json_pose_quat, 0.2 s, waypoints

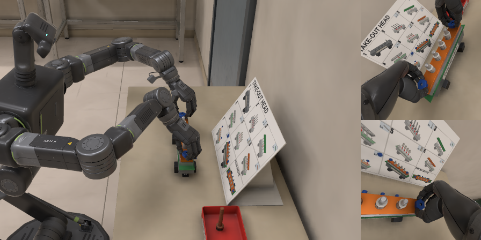R 593 -1 934, 0 1 -100, 97 -24 0, 23, tips 12 28 124, 22 65 125, 4 67 125, -13 62 121, -28 64 110. L 543 233 934, 0 0 -100, -92 39 0, 22, tips 17 -28 124, 21 -66 125, 3 -65 125, -13 -61 121, -28 -64 109. Base. Camera 689 -1034 1773, -10 82 -56, 99 14 3
{"right": {"position": [0.593, -0.001, 0.934], "rotation": [0.002, -0.787, -0.617, -0.001], "gripper": 0.023, "thumb": [0.012, 0.028, 0.124], "index": [0.022, 0.065, 0.125], "middle": [0.004, 0.067, 0.125], "ring": [-0.013, 0.062, 0.121], "little": [-0.028, 0.064, 0.110]}, "left": {"position": [0.543, 0.233, 0.934], "rotation": [0.001, 0.553, -0.833, -0.001], "gripper": 0.022, "thumb": [0.017, -0.028, 0.124], "index": [0.021, -0.066, 0.125], "middle": [0.003, -0.065, 0.125], "ring": [-0.013, -0.061, 0.121], "little": [-0.028, -0.064, 0.109]}, "base": [0.000, 0.000, 0.000]}

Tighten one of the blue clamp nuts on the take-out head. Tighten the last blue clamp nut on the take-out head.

{"right": {"position": [0.594, -0.003, 0.935], "rotation": [0.002, -0.790, -0.614, -0.001], "gripper": 0.008, "thumb": [0.022, 0.047, 0.118], "index": [0.021, 0.056, 0.122], "middle": [0.004, 0.060, 0.123], "little": [-0.027, 0.064, 0.110]}, "left": {"rotation": [0.002, 0.478, -0.878, 0.000], "gripper": 0.007, "thumb": [0.011, -0.052, 0.115], "index": [0.021, -0.053, 0.121], "middle": [0.004, -0.057, 0.122], "little": [-0.027, -0.064, 0.109]}}
